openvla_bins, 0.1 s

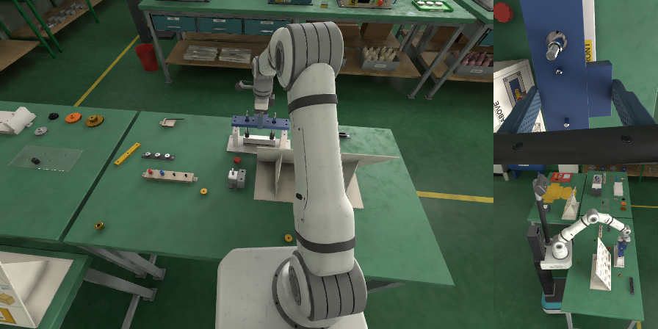R 58 -186 892, 1 59 80, 10 -80 59, 75. Base. Head -2 53. Camera 764, 0 -60 -80

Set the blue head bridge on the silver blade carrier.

128 132 133 128 128 128 150 128 128 128 128 128
